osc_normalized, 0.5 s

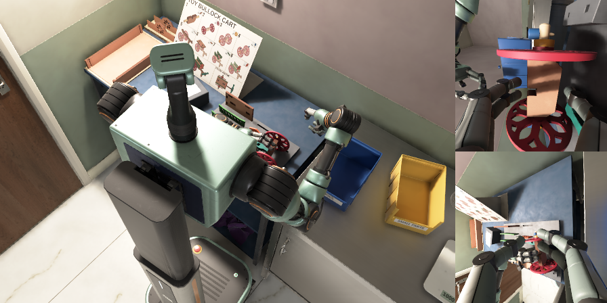R 553 -158 258, 36 53 -77, -9 -80 -59, 19, tips 0 -18 145, 12 17 147, -12 18 147. L 474 -50 89, 9 -99 -6, 2 6 -100, 68, tips 0 63 144, 12 -23 145, -12 -23 145. Base. Camera -346 -388 1367, 47 31 -83, 55 -83 0

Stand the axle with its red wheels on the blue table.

[0.002, 0.002, -0.001, 0.000, 0.000, 0.000, 0.71, 0.000, 0.000, 0.000, 0.000, 0.000, 0.000, 0.000, 0.000, 0.000, 0.000, 0.000, 0.000, 0.000, 0.000, 0.000, -0.01, 0.000, -0.083, 0.039, 0.000, 0.000, 0.000, 0.000, 0.000, 0.000, 0.000, 0.000, 0.000]
